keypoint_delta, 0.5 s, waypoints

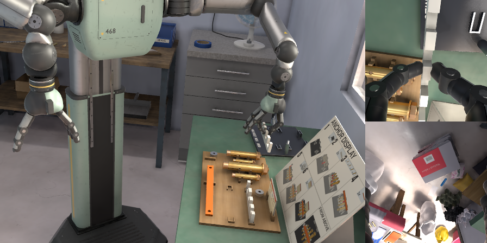R -317 540 936, 0 100 0, 82 0 57, 126, tips 0 -75 145, 23 74 147, 0 74 147, -23 74 147. L 379 683 1371, -6 100 -1, 100 6 -2, 4, tips 0 13 144, 23 -79 145, 0 -9 146, -23 -79 145. Camera 788, 4 44 90, 100 -8 0

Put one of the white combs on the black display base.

R500500499500501500500501500 L553521604497499502506500500t500488494i500500500m500521489r500500500
